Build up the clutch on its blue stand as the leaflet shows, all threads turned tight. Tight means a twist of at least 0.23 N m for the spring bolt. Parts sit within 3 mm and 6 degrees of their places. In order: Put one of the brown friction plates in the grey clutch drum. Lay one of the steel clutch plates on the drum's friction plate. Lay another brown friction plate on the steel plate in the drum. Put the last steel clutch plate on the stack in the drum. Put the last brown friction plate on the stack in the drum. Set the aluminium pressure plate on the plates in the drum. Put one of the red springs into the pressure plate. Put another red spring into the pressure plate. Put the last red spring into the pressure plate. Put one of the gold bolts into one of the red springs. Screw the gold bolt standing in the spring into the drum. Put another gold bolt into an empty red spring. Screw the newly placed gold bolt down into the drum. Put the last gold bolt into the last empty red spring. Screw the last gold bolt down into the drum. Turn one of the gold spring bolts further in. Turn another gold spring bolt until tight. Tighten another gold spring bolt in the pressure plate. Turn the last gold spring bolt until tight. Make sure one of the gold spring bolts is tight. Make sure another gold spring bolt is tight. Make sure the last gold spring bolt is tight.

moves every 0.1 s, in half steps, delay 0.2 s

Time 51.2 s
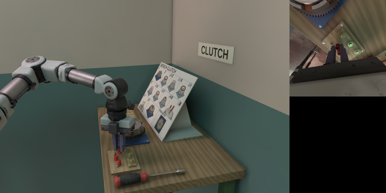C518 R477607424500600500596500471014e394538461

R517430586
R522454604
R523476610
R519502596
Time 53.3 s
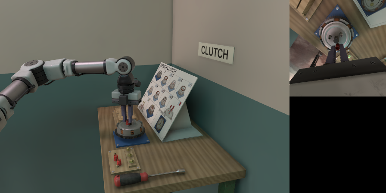C518 R483594456500600500596500471014e392543463

R500504500500500500508
hold
R502502500
hold
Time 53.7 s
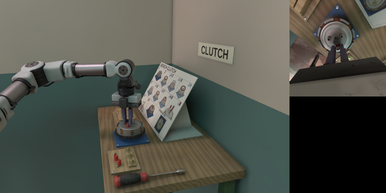C518 R483597456500600500596500471019e392544464

hold
hold
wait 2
R500480500
R498464498500504500500
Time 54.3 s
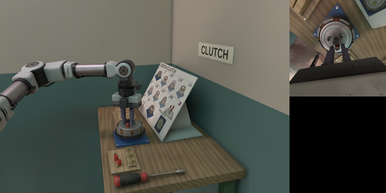C518 R483597456500600500596500471022e392544464

R495466484500518500500
R491482465500536500500
R488492443500560500500
R484498425500578500500
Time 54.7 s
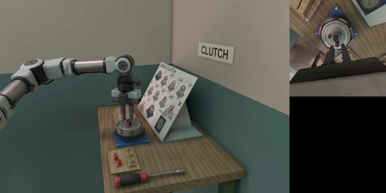C518 R482592455500600500594500466022e392542463

R481506412500590500500
R479514410500594500500e508526507
R479524410500596500500e515536507
R481532412498596500500
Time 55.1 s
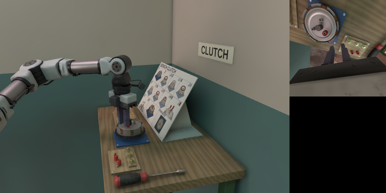C518 R479591440500600501564501423022e392543463

R484544423498592500500
R487554439500586500500
R491554461500570502500
R496544480500550502500
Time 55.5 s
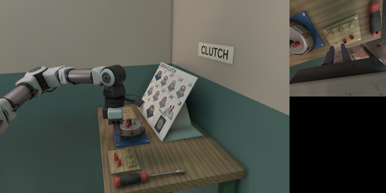C518 R475598422501600501500501400022e395550465

R498524494498526500500
hold
hold
R502500500500500500500
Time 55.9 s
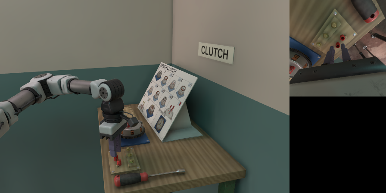C518 R474606417500600501463501407022e398557465

hold
R500502500
R498512502
R498524502500500500497
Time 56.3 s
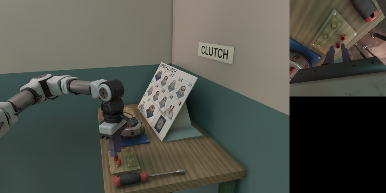C518 R474607417501600500462501408022e398557465

R500522500
R500512500
R500504500
R500502500500500500481
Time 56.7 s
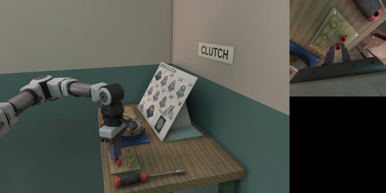C518 R474610417501600500462500408022e397559466

hold
R500500500
hold
R500496500
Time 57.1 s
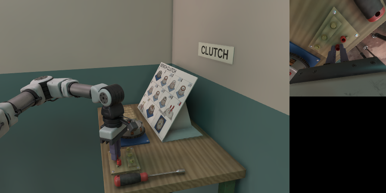C518 R474611417501600500462501408014e397559466

R500476500
R500450502500498500500
R505428516500492500500
R513416537500484500500
R523422564500480500500
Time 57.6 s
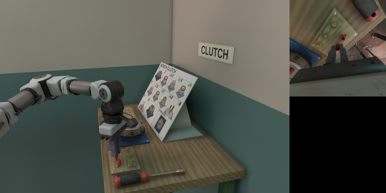C518 R474606417501600500462501408014e397556465

R531436587500478500500e487448491
R536454603500478500500e491452489
R537468611502478500500
R539486615502478500500
